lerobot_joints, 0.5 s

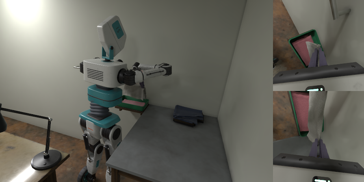R joints 101 36 -96 125 -114 86 2, 470 -111 256, 53 -1 -85, 85 -1 53, 9. L joints 88 32 -82 124 61 -96 -2, 470 92 256, 53 0 -85, 85 -1 53, 6. Torso joints 403. Base. Camera -917 -905 751, 80 50 -32, 55 -84 6
{"right_j1.pos": 101.5, "right_j2.pos": 35.8, "right_j3.pos": -95.8, "right_j4.pos": 125.4, "right_j5.pos": -113.7, "right_j6.pos": 86.3, "right_j7.pos": 1.7, "right_grip.pos": 7, "left_j1.pos": 88.3, "left_j2.pos": 32.4, "left_j3.pos": -82.4, "left_j4.pos": 123.9, "left_j5.pos": 60.7, "left_j6.pos": -96.3, "left_j7.pos": -2.4, "left_grip.pos": 5, "t1.pos": 402.6, "forward.pos": 0.0, "left.pos": 0.0, "turn_left.pos": 0.0}

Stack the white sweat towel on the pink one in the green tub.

{"right_j1.pos": 101.5, "right_j2.pos": 36.2, "right_j3.pos": -95.7, "right_j4.pos": 125.7, "right_j5.pos": -113.6, "right_j6.pos": 86.2, "right_j7.pos": 1.6, "right_grip.pos": 5, "left_j1.pos": 88.5, "left_j2.pos": 31.9, "left_j3.pos": -82.4, "left_j4.pos": 123.5, "left_j5.pos": 60.8, "left_j6.pos": -96.5, "left_j7.pos": -2.3, "left_grip.pos": 5, "t1.pos": 402.6, "forward.pos": 0.0, "left.pos": 0.0, "turn_left.pos": 4.0}
